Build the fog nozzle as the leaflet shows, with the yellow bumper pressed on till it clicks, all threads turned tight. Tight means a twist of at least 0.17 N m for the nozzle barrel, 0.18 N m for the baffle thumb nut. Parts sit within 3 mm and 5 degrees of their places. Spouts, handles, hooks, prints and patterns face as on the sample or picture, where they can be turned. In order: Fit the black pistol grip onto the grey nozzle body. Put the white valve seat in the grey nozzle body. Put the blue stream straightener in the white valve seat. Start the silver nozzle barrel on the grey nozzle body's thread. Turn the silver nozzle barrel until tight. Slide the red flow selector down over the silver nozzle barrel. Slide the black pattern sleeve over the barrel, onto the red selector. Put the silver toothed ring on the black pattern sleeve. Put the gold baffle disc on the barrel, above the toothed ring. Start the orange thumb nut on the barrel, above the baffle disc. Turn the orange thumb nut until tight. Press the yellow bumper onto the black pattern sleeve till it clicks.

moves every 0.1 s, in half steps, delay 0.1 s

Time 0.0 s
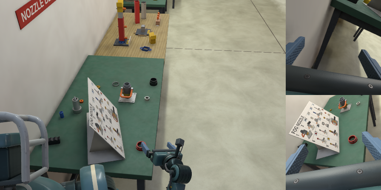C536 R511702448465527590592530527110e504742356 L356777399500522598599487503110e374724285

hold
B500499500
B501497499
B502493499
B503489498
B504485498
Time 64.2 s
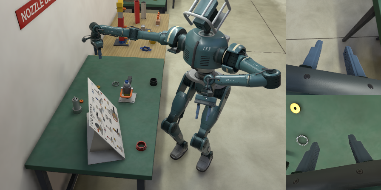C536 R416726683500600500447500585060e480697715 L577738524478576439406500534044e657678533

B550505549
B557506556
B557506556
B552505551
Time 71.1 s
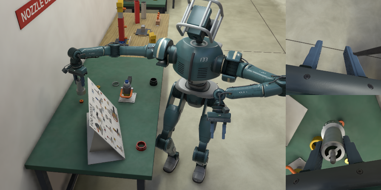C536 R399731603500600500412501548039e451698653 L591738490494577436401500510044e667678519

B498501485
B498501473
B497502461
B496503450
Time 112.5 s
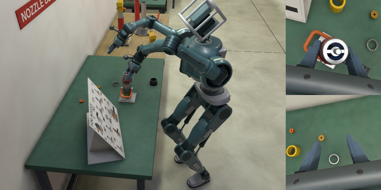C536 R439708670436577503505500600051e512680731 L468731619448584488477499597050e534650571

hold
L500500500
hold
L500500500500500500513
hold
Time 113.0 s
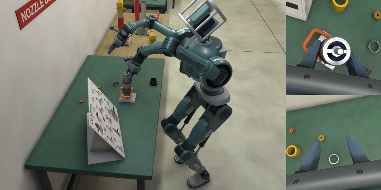C536 R439708670436577503505500600051e512681731 L468733619448584487474499597050e533651571

hold
hold
hold
hold
L500478500e499500488
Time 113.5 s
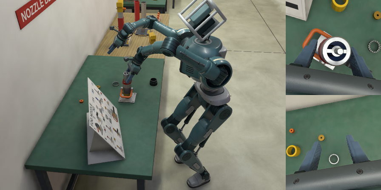C536 R439708670436577503505500600051e512681731 L468733619448584487474499597063e533651571

L500452500e501496476
L498420500e509482474
L502404502500502500500
L511406513498510502500
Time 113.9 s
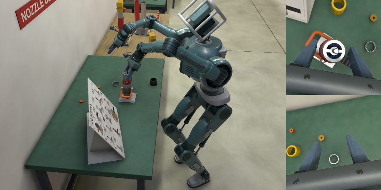C536 R439708670436577503505500600051e512681731 L468724619448584487474499597063e534650567

L525426525498520502507
L538458536500530502500
L544486542500536504500
L548500546500540504500
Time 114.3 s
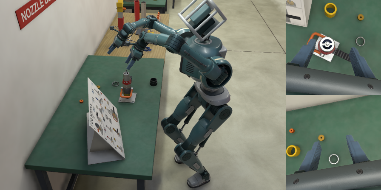C536 R439708670436577503505500600051e512680731 L473708623446584493487500599070e538643564

L550502548500540504500
L550510546502540504500
L550520546502540504500
L552532546502540502500
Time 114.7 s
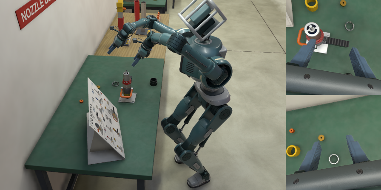C536 R439708670436577503505500600051e512680731 L483709633443582509515500599070e540642562

L552542548502540502500
L552552546502540502500
L552560546502540502500e485518513
L554568546504540504500
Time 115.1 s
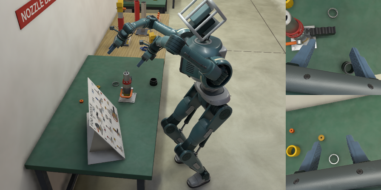C536 R439708670436577503505500600051e512680731 L493717643446580525543500590070e538644562

L554574546504540504500
L554580544504540502500
L554586546504540502500
L556588545504540502500e469564533
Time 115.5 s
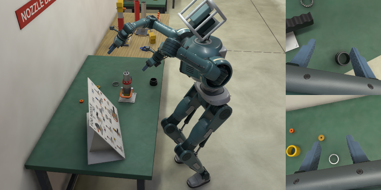C536 R439708670436577503505500600051e512680731 L504732653454578542567500574070e533651566

L552582542504536502500e467576523
L541566532502528502500e468582507
L527546523502520500500e474574495
L512522511502510500500
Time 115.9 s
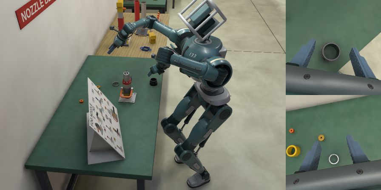C536 R439708670436577503505500600051e512681731 L514749662465577553584500555070e526667570

hold
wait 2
L500500500
L498502500
L492512500e494522494
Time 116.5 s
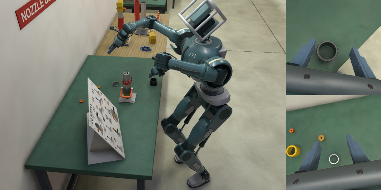C536 R439708670436577503505500600051e512681731 L516752663467576555586500551070e524672569

L488524499e489546485
L488536497e489554487
L492538498e492552494
L498532500e494544492
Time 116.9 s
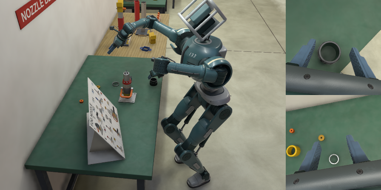C536 R439708670436577503505500600051e512680731 L514757663467577555586500551070e522679567

L500522502e496538494
L500512500e498522496
L500504500e500508500
Re502494500 Le500502500
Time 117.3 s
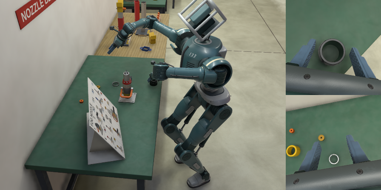C536 R439708670436577503505500600051e512681731 L513762663467577555586500551070e522687566

L500498500500500500460
L500498500500500500460
L500500500500500500460
L500500500500500500460
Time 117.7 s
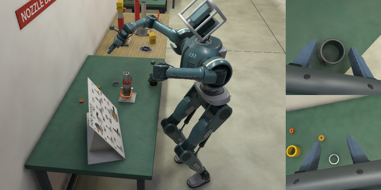C536 R439707670436577503505500600051e512680731 L513762663467577555586500551060e522687566

L500500500500500500460
L500500500500500500490
L500500500500500500490
L500500500500500500490
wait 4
R502510498500492500518 L500480500
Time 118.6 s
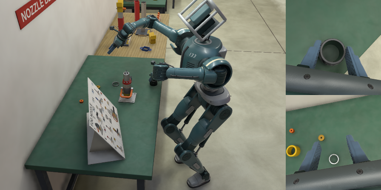C536 R439708670436577503505500600051e512680731 L513762663467577555586500551048e522687566

R502522494500484500500 L496456498
R504534490500474500500 L490430492e507440482
R505544486500466500500 L483414483e513422475
R505550486500462500500 L471404473500498500500e520418463
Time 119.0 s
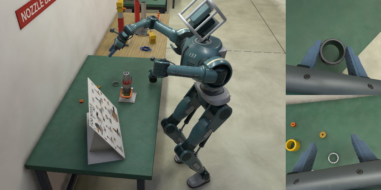C536 R440712668436576495491500600069e514682733 L512752662467577555586500551048e522681564

R505552486500460498500 L462404464502496502500e524424453
R507550486500460498500 L460408460502496502500e528430451
R507550486498460500500 L458408458502496502500
R509552488498460500500 L458408458500496500500
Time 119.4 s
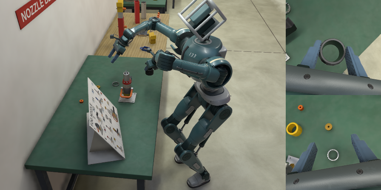C536 R441723666440577477464500593069e518686737 L505732654465576555585500553048e527664556

R509552488500460500500 L456408460502496500500
R509552486500460500500 L454410458
R507550486500460500500 L452414456
R509550488500460500500 L448418452500502502500
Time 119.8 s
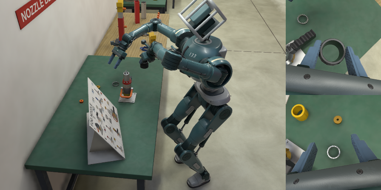C536 R442734663449576460439500579069e521689740 L496713645464575555583500555048e533657545

R511552488500460500500 L442426449500506502500
R511550488500460498500 L436444445500512500500
R509550488500458498500 L429464441500520500500
R509550488500458500500 L427496441498528500500
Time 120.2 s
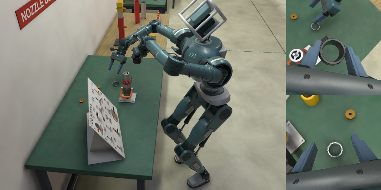C536 R444744661463577448419500559069e520692739 L484699634467575557587500550048e535660536

R511550488500460500500 L432524445498534500500
R510548490500462500500 L448538458498530500500
R510546490500462500500 L463542470498522502500
R508536494500470502500 L481540485498512502500
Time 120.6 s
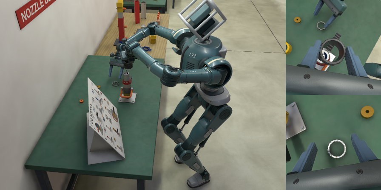C536 R446755658478577439406501534069e517695736 L472704623481576562595499531048e531673533

R506524496500480502500 L490536494
R502510498500490500500 L498522498
R502504500
R500500500
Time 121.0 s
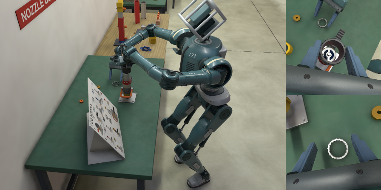C536 R447759658486576437402500522069e514698734 L470710621483577562596500527048e530678533

hold
L500500500500502500500
R500500500 L498504496
L496508492
L496510492
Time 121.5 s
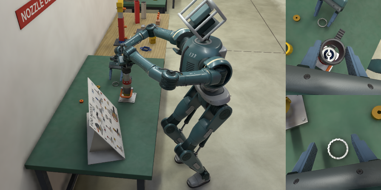C536 R447759658486577437402500522069e514698734 L470710621483577562596500527048e530678533

L498508496
L500508500500498500500
L500510500500496500500
L500520500500490500500
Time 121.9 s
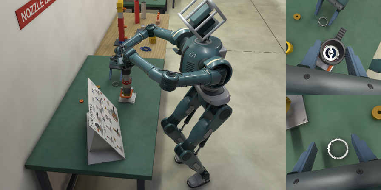C536 R447759658486577437402500522069e514698734 L469712620483577562596500527048e530679533

L500530500500484500500
L500542500500480500500
L500546500500478498500e506494490
L498540498500480498500
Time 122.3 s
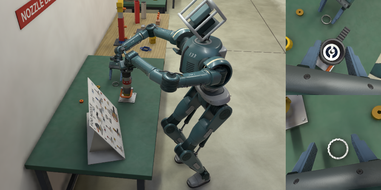C536 R447759658486577437402500522069e514698734 L469718620477577560593500537048e531680531

L500526498500486500500
L500514500
hold
hold
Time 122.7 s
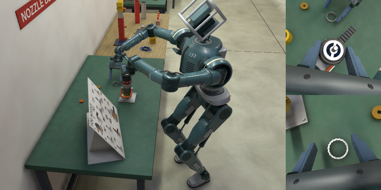C536 R447759658486577437402500522069e514698734 L469724620470576557589500546048e532679530

hold
L500500500500500500513
hold
hold
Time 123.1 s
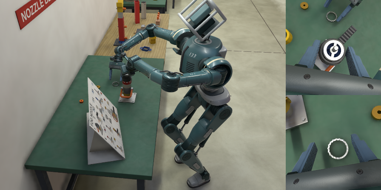C536 R447759658486577437402500522069e514698734 L469724620471577557589500546057e532679530

hold
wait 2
R496512502
R494526504
R496534504 L500500500
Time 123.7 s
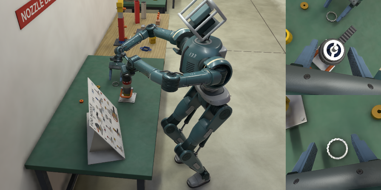C536 R446761658486577437402500522069e514698733 L469724620471577557589500546061e532679530

R498536502
R500528500
R500520500e492500494
R500510500
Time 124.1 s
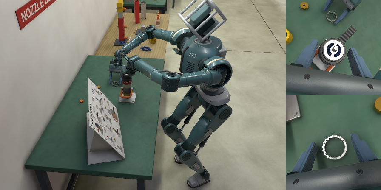C536 R446767658486576437402500522069e513700732 L469724620471577557589500546061e532679530

hold
hold
R500500500500500500460
R500500500500500500460
R500500500500500500460
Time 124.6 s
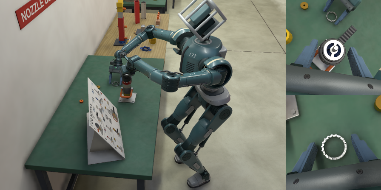C536 R446768658486577437402500522067e512700732 L469724620471577557589500546061e532679530

R500500500500500500460
R500500500500500500460
R500500500500500500490
R500500500500500500490
R500500500500500500490
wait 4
R500478500 L500482500
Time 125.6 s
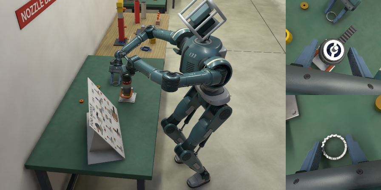C536 R446768658486577437402500522049e512700732 L469724620471577557589500546061e532679530

R502454498 L500462498
R506422492498502502500 L500436494
R511404484494504502500 L499426484498498500500
R515392475492506502500 L498440454500496500500
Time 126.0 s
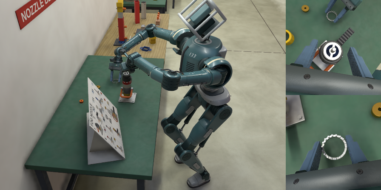C536 R446759658485576437403500522049e514697734 L469717620471577557589500546061e532676530

R521394469490508502500 L498466422500494500500
R524392463490510504500 L496486402500494500500
R526392463488510503500 L498492402500494500500
R526394463488510503500 L500496408500494500500
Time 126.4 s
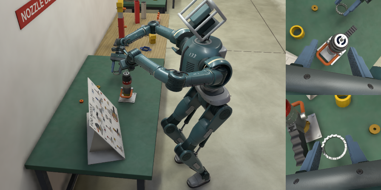C536 R451737651480572433404500528049e518692737 L469708606468577556587500549061e538674522

R526396461488510503500e510474504 L498496414500494500500
R528400457492512504500 L497498434500496500500
R530404449494514504500 L498500454
R535422438498518500500 L499500478500498500500
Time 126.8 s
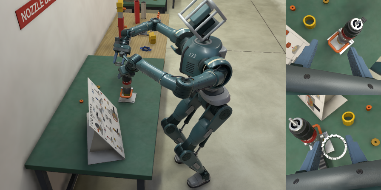C536 R456715644473566430406500535049e520687739 L469707588466577555585500553061e546676512

R537444426504524498500
R538486418512528493500
R536522416517528489500
R529544429517524489500
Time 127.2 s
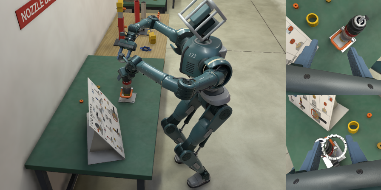C536 R464704629464568437413499549049e513681732 L469707585466576555585500553061e547677511

R520546451512518493500
R513544473506510494500e475492467
R506540490e491502488
R502522498
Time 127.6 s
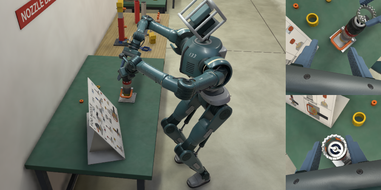C536 R469713617461576448420500560049e503676720 L469707585466577554584500553061e547676511

R500508500
R500500500
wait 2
R500506502
R500510504500500498500
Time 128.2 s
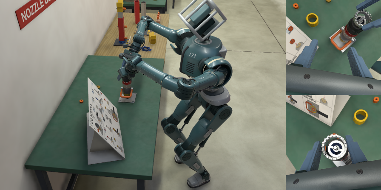C536 R469716617461576448420500560049e503677720 L469707585466577554585500553061e547676511

R500510504
R500508502
R500508502
R500508500
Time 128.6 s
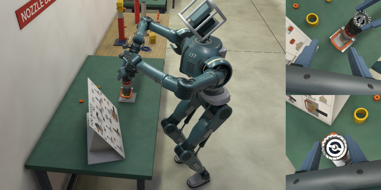C536 R469718618462577448420501560049e503678720 L469707585466577554585500553061e547676511

R500510500
R500512500
R500508500
hold
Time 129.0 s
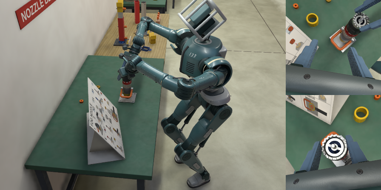C536 R469720618462577448420501560049e503679720 L469707585466577554585500553061e547676511

hold
R500502500500500500513
hold
hold
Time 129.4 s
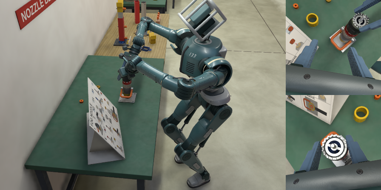C536 R469720618462577448420501560054e503679720 L469707585466577554585500553061e547676511

hold
hold
hold
R500476500
R496456504
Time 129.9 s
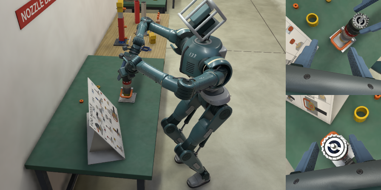C536 R469720618462577448420501560062e503679720 L469707585466577554585500553061e547676511

R477448521502498500500
R456458542502496498492
R437488561504496496500
R425518567504494496500
